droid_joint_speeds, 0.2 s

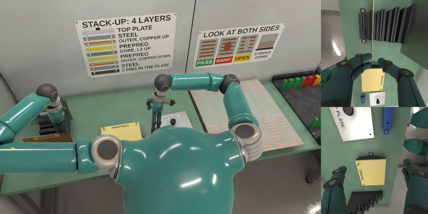R joints 87 31 -63 112 85 -89 -88, 342 50 185, -1 18 -98, -100 -8 -1, 126, tips 0 -75 146, 12 74 147, -12 74 147. L joints 117 120 -111 127 -83 77 32, 312 446 221, 10 1 -99, 99 8 10, 13, tips 0 16 145, 12 -14 146, -12 -14 147. Torso joints 478. Base. Camera -394 134 1115, 65 -11 -75, -13 -99 3

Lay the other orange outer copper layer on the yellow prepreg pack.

[-0.03, 0.00, -0.02, -0.01, -0.01, 0.02, -0.02, 0.00, 0.000, 0.000, 0.000, 0.000, 0.000, 0.000, 0.000, 0.000, 0.000, -0.04, 0.87, -0.18, -0.05, -0.46, -0.50, -0.80, 0.89, 0.000, 0.000, 0.000, 0.000, 0.000, 0.000, 0.000, 0.000, 0.000, 0.006, 0.000, 0.000, 0.00]
